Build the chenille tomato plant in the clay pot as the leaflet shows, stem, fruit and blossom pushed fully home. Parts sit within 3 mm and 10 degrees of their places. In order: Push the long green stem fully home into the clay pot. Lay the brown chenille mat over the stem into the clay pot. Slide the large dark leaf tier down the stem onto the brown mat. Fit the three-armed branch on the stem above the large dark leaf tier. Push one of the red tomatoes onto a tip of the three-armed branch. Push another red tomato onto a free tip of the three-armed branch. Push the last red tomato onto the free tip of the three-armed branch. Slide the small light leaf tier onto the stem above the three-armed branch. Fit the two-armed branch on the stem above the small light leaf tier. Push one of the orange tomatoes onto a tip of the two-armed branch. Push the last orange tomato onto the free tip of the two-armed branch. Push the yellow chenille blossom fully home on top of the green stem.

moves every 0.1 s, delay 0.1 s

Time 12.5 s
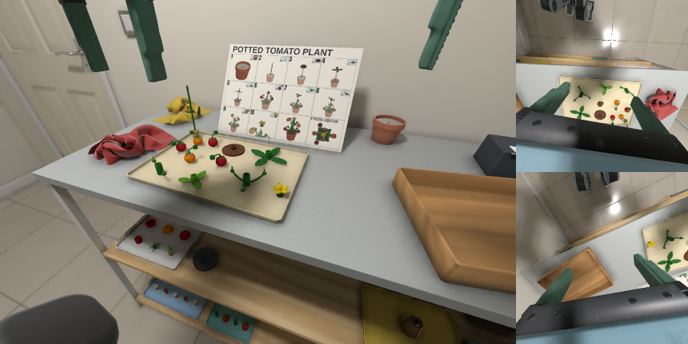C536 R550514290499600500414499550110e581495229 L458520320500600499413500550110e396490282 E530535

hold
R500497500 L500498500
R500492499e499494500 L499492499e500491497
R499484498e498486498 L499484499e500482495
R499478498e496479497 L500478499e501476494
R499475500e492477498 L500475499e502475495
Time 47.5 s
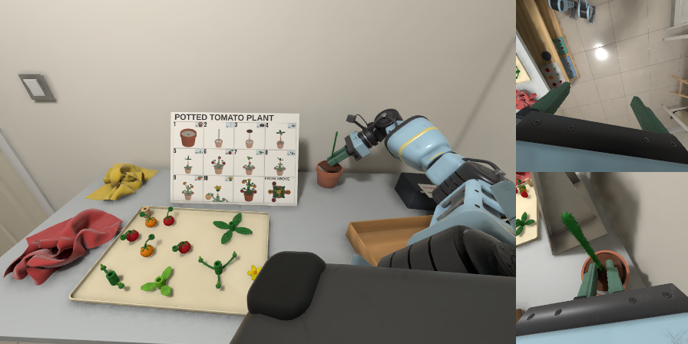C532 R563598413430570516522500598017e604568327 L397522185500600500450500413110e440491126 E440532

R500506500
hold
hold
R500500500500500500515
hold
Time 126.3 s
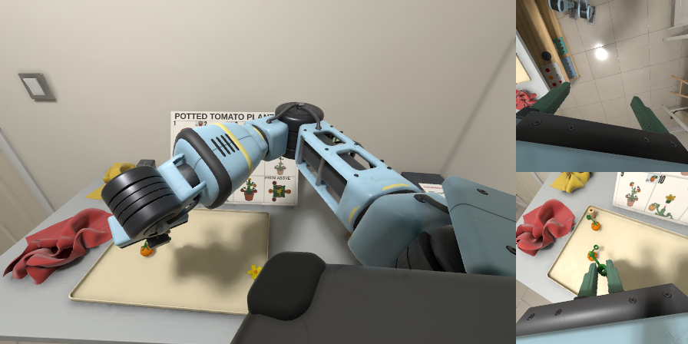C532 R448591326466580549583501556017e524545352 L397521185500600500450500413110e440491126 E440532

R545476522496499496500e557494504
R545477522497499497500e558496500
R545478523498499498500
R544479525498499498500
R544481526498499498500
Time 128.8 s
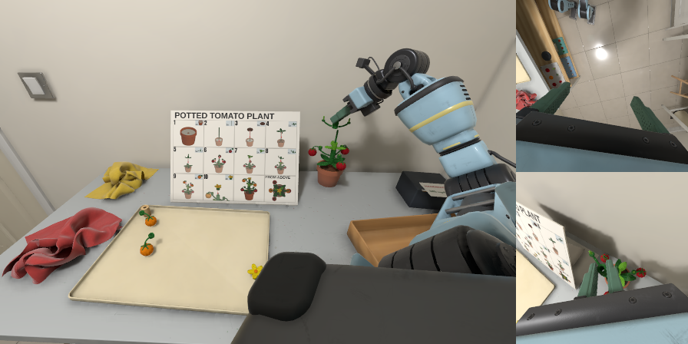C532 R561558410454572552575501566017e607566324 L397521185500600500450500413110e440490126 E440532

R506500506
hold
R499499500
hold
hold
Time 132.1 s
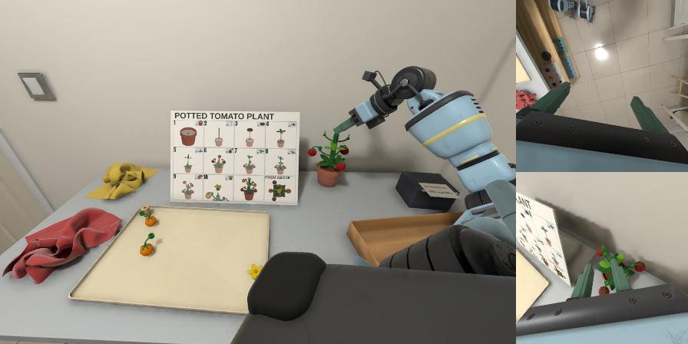C532 R561564404452571552574501567032e613569317 L397521185500600500450500413110e440490126 E440532

R450496478498495498500e493493512
R449497481498495498500e491491515
R448498483498495499500e488490518
R447500484499495499500e484489521
R447502485499495499500
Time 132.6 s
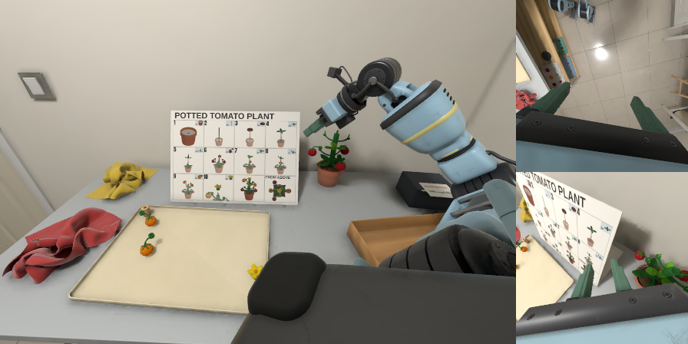C532 R534562392450574545568501573032e608565324 L397521185500600500450500413110e440490126 E440532

R448504485498495499500
R448505485498495498500
R448506485499495498500
R448507486499495499500
R449509486499495499500
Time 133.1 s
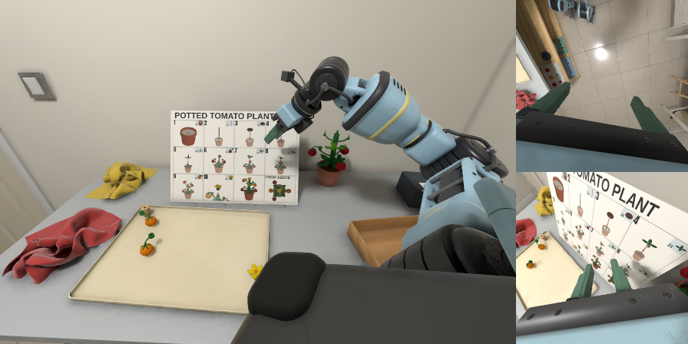C532 R506565384449577539561501579032e597557336 L397521185500600500450500413110e440490126 E440532

R449511486499495498500
R449512485499495498500
R449512485499495499500
R450514486498495499500
R450516486499495498500
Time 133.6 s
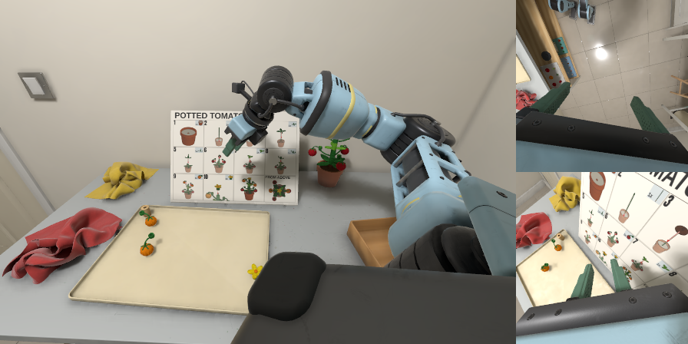C532 R478571376448579532554501584032e579551347 L397521185500600500450500413110e440490126 E440532

R451517486499495498500e458491512
R451518486499495499500e458491509
R452519487499495499500e457492507
R452520486499495498503e455497506
R452520486499495498500e454499503
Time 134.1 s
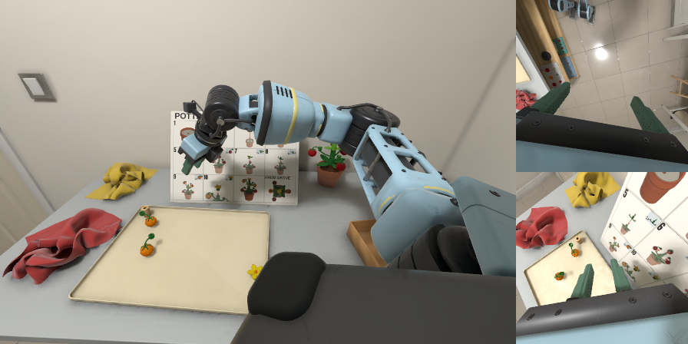C532 R453580369449582526546501589032e556547354 L397521185500600500450500413110e440491126 E440532

R452523486499495499500
R453524487500495499500
R454524488500496499500
R460524489500497499500
R468524491500497499500
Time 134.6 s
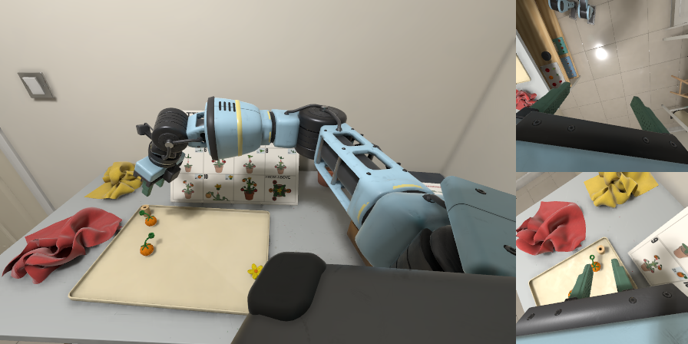C532 R425593360450584519538502593035e530547353 L397520185500600500450500413110e440490126 E440532

R481520495
R492515498
hold
R500502500
hold
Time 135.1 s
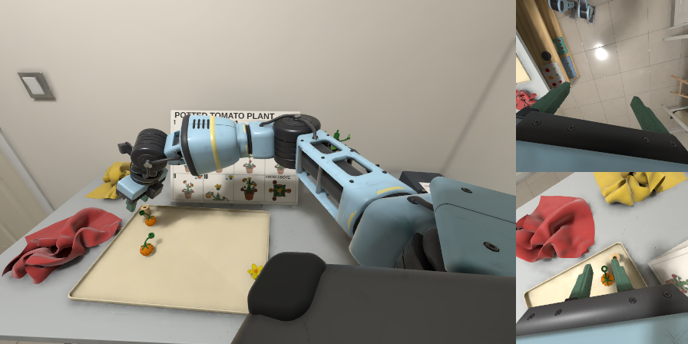C532 R416602357450585518535501594035e521551351 L397520185500600500450500413110e440490126 E440532

hold
R500503501500500500497
R500508501500500500495
R500514500
R500518500
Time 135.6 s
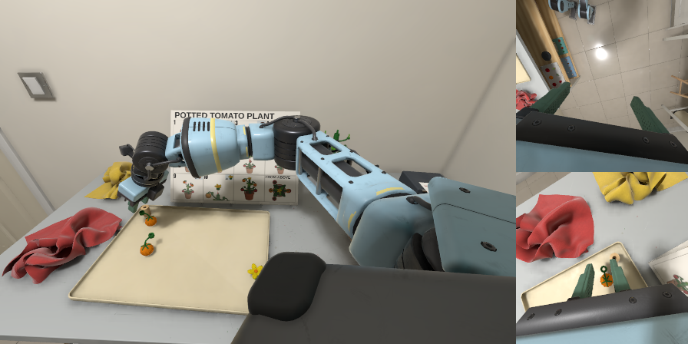C532 R416604358450585518535501594030e521552351 L397521185500600500450500413110e440490126 E440532

R500516500e500504500
R500510500e499500500
R500504500
hold
hold
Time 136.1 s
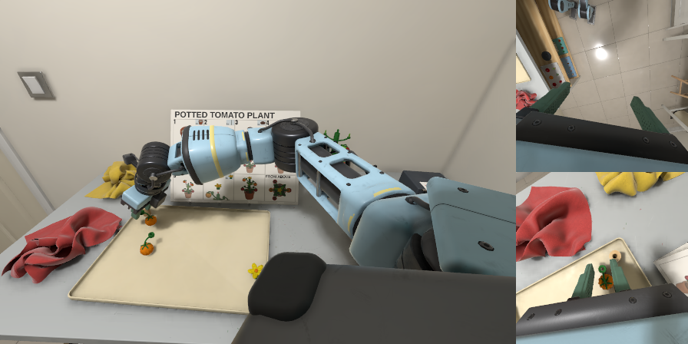C532 R416610358450585518535501594030e520553351 L397520185500600500450500413110e440490126 E440532

hold
R500500500500501500470
hold
R500500499500500500500
hold
hold
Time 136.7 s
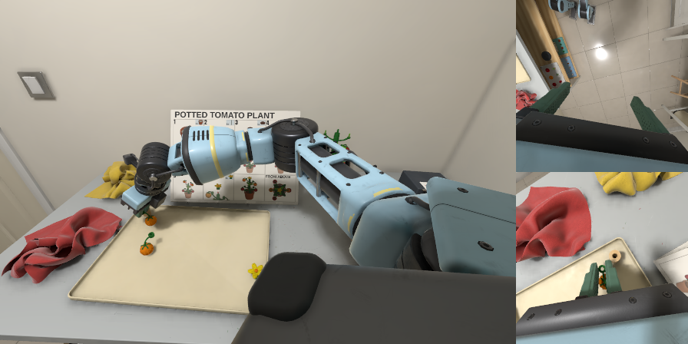C532 R416610358450585518536501593013e520553351 L397520185500600500450500413110e440490126 E440532

hold
R500494500e500493499 Le500495498
R503486501
R514479502
R528478504
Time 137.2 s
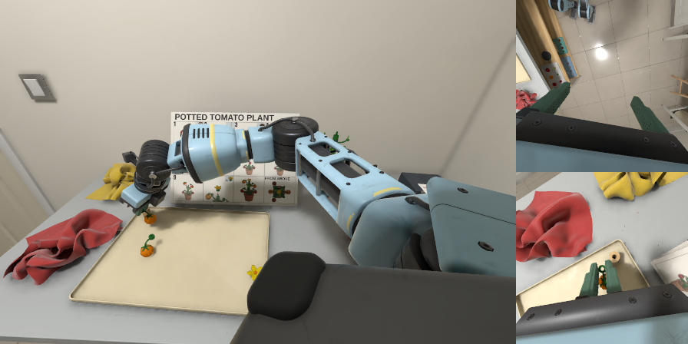C532 R417608358450585518536501593013e520552351 L397522185500600500450500413110e440491126 E440532

R539475507
R548477508
R551478508
R550478507
R551479507499501499500
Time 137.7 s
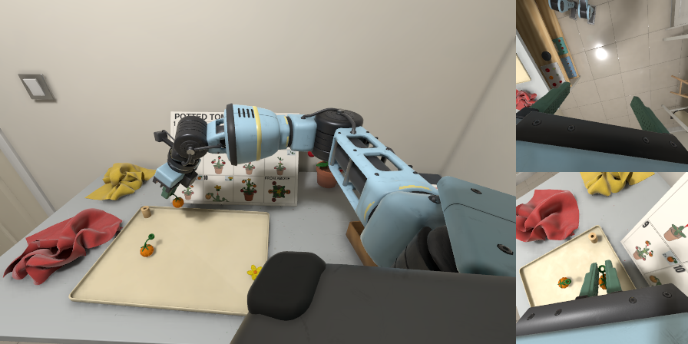C532 R440595362450584518536501593013e542549354 L397522185500600500450500413110e440491126 E440532

R551478508
R552478508
R551478508500500500500
R551479509
R551479509
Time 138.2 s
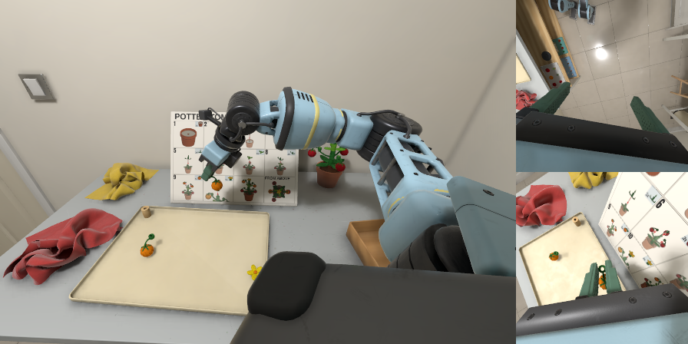C532 R467583366449584519537501593013e569550351 L397522185500600500450500413110e440491126 E440532

R551479510
R551479510500501499500
R552480511e532511482
R551481512e528514482 Le500501501
R551482513
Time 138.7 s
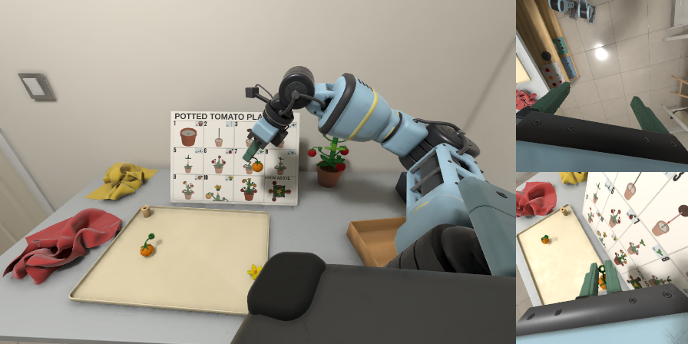C532 R495571372450584520538501593013e590553341 L397521185500600500450500413110e440490126 E440532

R552482515
R552484516
R551485517e515509486
R550487518500501500500e512510488
R550488520e508508491
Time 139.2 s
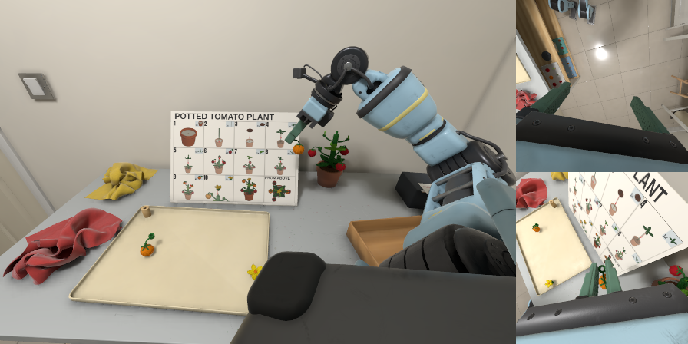C532 R523562380450584520537501593013e601559332 L397521185500600500450500413110e440491126 E440532

R550491523e507501493
R549494526e508493493
R548498528500501499500e504494497
R547500530e500495501
R546504531
